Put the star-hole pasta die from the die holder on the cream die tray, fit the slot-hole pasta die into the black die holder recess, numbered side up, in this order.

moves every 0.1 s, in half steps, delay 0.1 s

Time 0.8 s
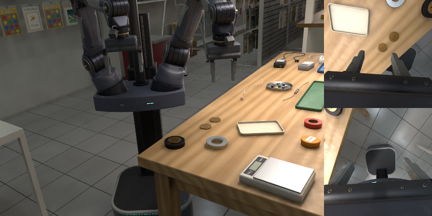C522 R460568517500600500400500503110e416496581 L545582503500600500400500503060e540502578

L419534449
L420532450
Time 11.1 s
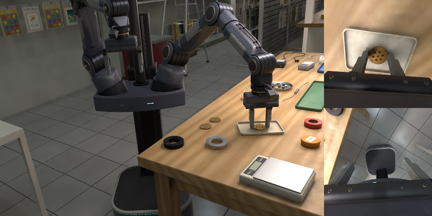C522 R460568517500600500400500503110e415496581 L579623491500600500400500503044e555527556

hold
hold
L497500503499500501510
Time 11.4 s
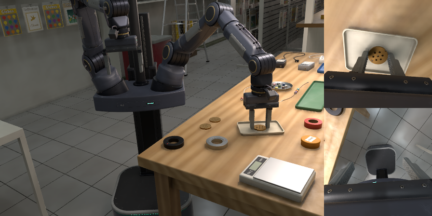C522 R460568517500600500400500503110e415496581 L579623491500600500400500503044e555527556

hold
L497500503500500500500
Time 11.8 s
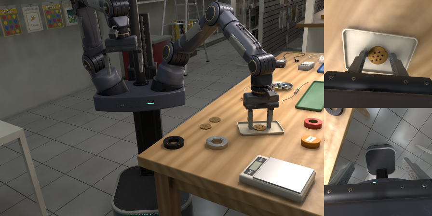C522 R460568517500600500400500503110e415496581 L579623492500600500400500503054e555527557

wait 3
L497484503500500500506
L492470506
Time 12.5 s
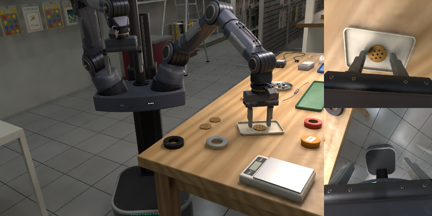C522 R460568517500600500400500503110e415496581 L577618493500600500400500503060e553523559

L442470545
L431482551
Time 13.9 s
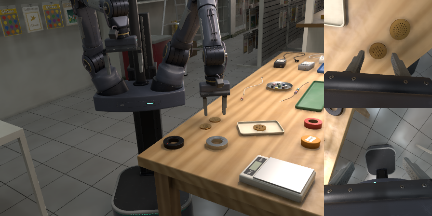C522 R460568517500600500400500503110e416496581 L543618518500600500400500503060e543505575

L499510501
L499524501
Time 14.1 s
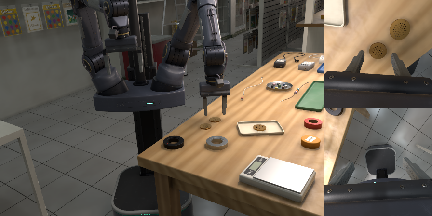C522 R460568517500600500400500503110e416496581 L543619518500600500400500503060e543505574

L500526503
L500518503
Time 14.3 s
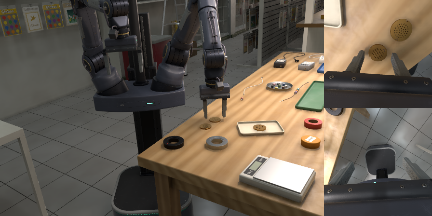C522 R460568517500600500400500503110e416496581 L543622518500600500400500503060e543506572

L500512503
L499506501
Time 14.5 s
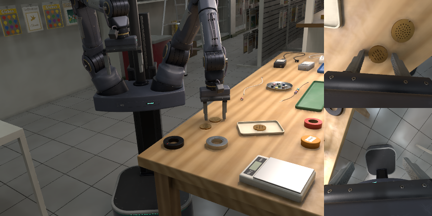C522 R460568517500600500400500503110e416496581 L543624518500600500400500503060e543507571

hold
hold
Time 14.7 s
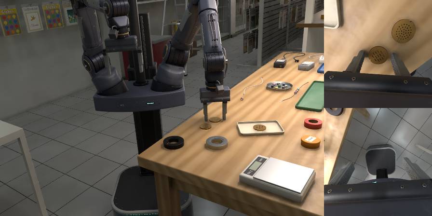C522 R460568517500600500400500503110e416496581 L543624518500600500400500503060e543507571

L499498501500500500479
hold
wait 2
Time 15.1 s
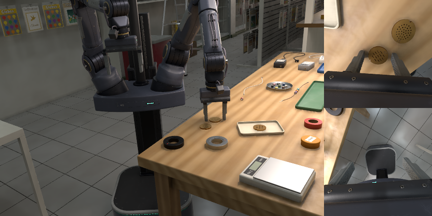C522 R460568517500600500400500503110e416496581 L543624518500600500400500503045e543507571

hold
hold
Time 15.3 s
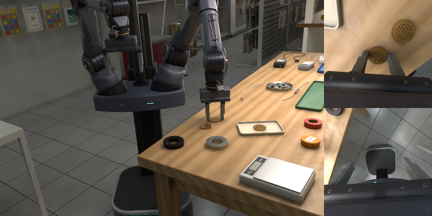C522 R460568517500600500400500503110e416496581 L543624518500600500400500503044e543507571

hold
L499494501500500500494
L499488501
L499476501
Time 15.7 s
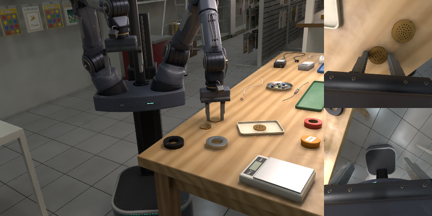C522 R460568517500600500400500503110e416496581 L543623518500600500400500503044e543507571

L497466503
L497464503
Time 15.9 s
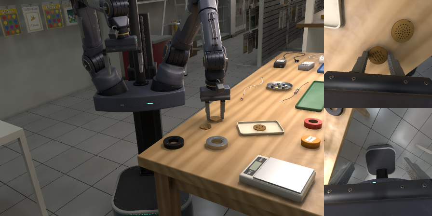C522 R460568517500600500400500503110e416496581 L543621518500600500400500503044e543505574

L499468501
L499480501
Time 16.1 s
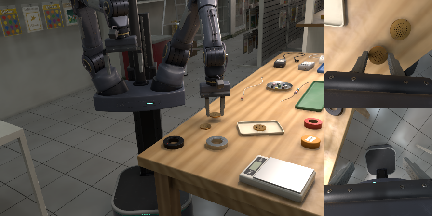C522 R460568517500600500400500503110e416496581 L543617518500600500400500503044e543504576

hold
hold
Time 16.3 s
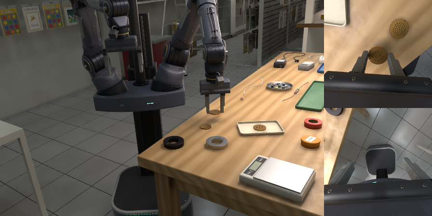C522 R460568517500600500400500503110e416496581 L543616518500600500400500503044e543504576

hold
L490498493500510500500
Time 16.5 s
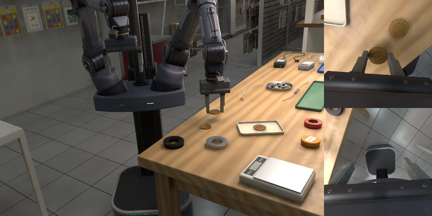C522 R460568517500600500400500503110e416496581 L543616518500600500400500504044e543504576

L484496485500522500500
L480496481500530500500
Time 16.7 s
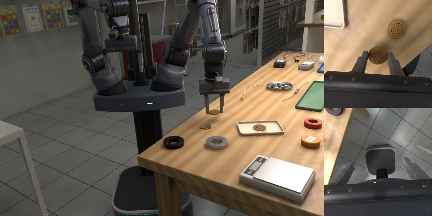C522 R460568517500600500400500503110e416496581 L541615516499600500401499511044e543504575

L480498484500534500500
L480498484500536500500
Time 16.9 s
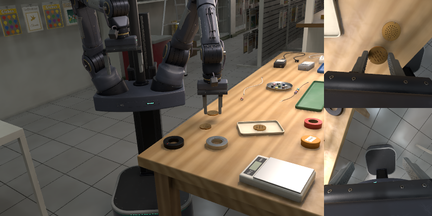C522 R460568517500600500400500503110e416496581 L539615515499600501403499523044e542505573

L480498484500538500500
L480498484500538500500
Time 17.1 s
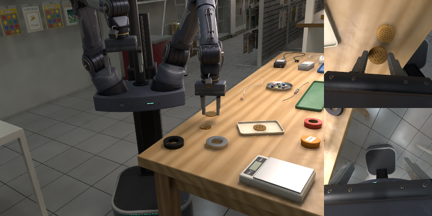C522 R460568517500600500400500503110e416496581 L537615513500600501407499537044e543506572

L481498482499538499500
L481496482499538499500
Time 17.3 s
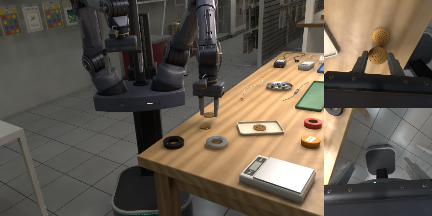C522 R460568517500600500400500503110e416496581 L535615511500600501413500549044e543507571

L481496482501538499500e507512484
L478496482501538499500
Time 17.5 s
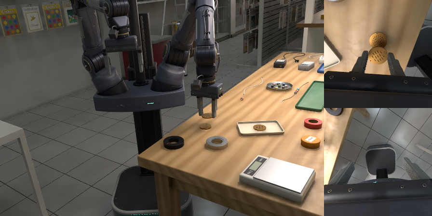C522 R460568517500600500400500503110e416496581 L533615508501600501423500564044e543508569

L480498484500536500500
L480498484500538500500
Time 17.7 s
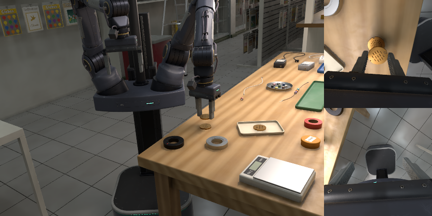C522 R460568517500600500400500503110e416496581 L531615506501600501430500572044e543509567

L482498484500538500500
L481496482500536500500
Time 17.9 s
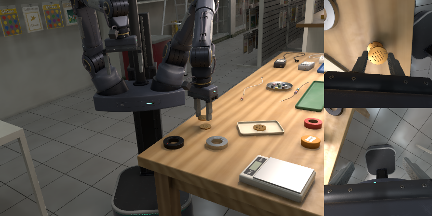C522 R460568517500600500400500503110e416496581 L529615504501600501442500581044e543510566

L481496482500536500500
L478498482499538499500
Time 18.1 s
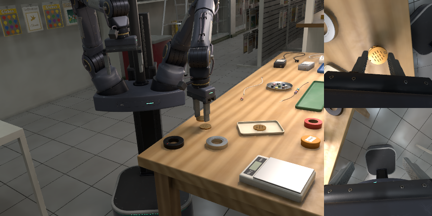C522 R460568517500600500400500503110e416496581 L527615502501600501456499590044e543511564

L481498482499538499500
L480498484500536500500
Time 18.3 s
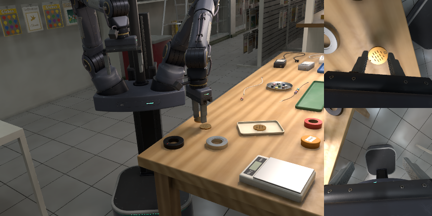C522 R460568517500600500400500503110e416496581 L525615500502600501470500595044e543513563

L481496482500538500500
L481496482499538499500
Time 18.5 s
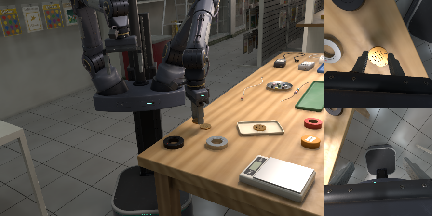C522 R460568517500600500400500503110e415496581 L523615498502600501484500599044e543514561

L481498482499536499500
L480498484500536497500
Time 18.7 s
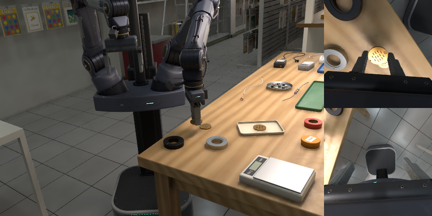C522 R460568517500600500400500503110e415496581 L521615496503600500497500600044e542515559

L480498484501538499500
L478496482500538500500
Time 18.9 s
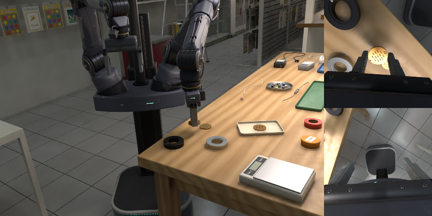C522 R460568517500600500400500503110e416496581 L519615494503600500508499600044e542517557

L481496482500536500500
L481498482499538499500
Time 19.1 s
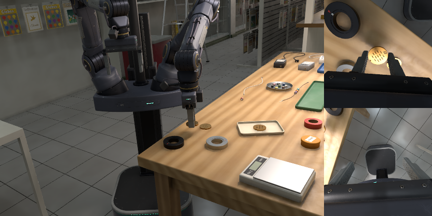C522 R460568517500600500400500503110e416496581 L517615492503600500522499598044e541518556

L480498481499538499500
L480496484499538499500
